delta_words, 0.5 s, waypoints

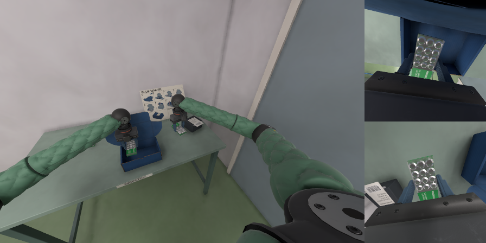R -22 539 666, 0 100 1, -81 1 -58, 55. L -305 547 505, 0 100 0, 94 0 35, 54. Base. Camera 1527, 0 59 81, 100 0 0

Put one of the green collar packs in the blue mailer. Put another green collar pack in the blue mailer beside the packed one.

R near 47 cw 12 close 10 L right 8 down 4 away 7 ccw 3 close 10 B500500500
